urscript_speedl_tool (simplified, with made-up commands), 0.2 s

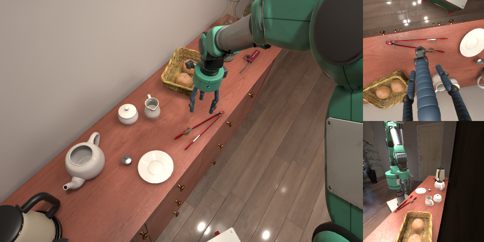R 126 759 585, 0 100 0, -4 0 -100, 73. Camera 930, 5 83 56, 100 -6 0

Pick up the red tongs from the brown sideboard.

speedl(in_tool([0.071, -0.053, 0.128, 0.03, 0.01, 0.62]), a=5)
rq_move(110)
